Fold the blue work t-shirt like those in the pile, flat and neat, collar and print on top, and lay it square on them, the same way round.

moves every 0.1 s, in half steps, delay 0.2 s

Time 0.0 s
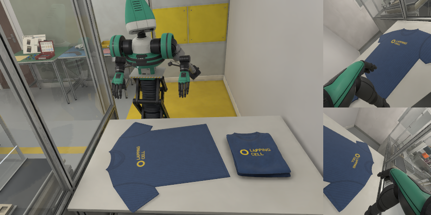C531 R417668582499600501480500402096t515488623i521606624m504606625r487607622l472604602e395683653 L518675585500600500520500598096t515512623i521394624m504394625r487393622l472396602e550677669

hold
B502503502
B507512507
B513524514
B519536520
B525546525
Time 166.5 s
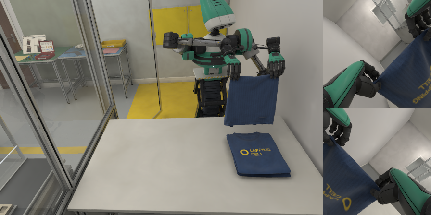C531 R594637541498594466517467407001t522540623i521559627m504554625r488549622l472550609e505589591 L644636538498594466528533590004t515458622i521440625m504440625r487443623l472443609e673671613

hold
hold
hold
hold
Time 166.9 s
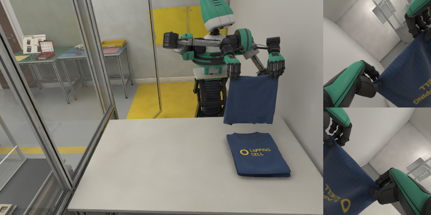C531 R594637541498594466517467407001t522540623i521559627m504554625r488549622l472550609e505589591 L644636538498594466528533590004t515458622i521440625m504440625r487443623l472443609e673671613

hold
hold
hold
hold
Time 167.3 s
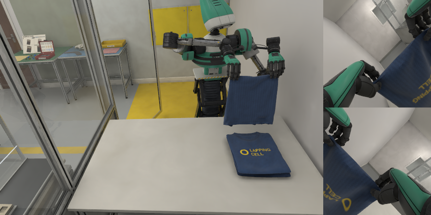C531 R593637541498594466517467407001t522540623i521559627m504554625r488549622l472550609e505589591 L644636538498594466528533590004t515458622i521440625m504440625r487443623l472443609e673671613

hold
hold
hold
hold
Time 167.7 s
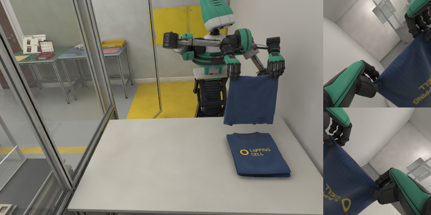C531 R594637541498594466517467407001t522540623i521559627m504554625r488549622l472550609e505589591 L644636538498594466528533590004t515458622i521440625m504440625r487443623l472443609e673671613

hold
hold
hold
hold
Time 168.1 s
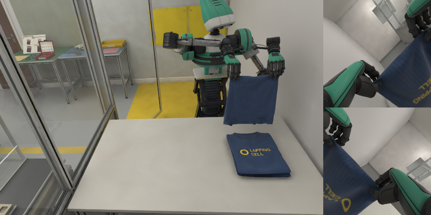C531 R594637541498594466517467407001t522540623i521559627m504554625r488549622l472550609e505589591 L644636538498594466528533590004t515458622i521440625m504440625r487443623l472443609e673671613

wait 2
R502500496 L502500496
R502500490 L502500490
R505502485 L505500485
R507500481 L507500481
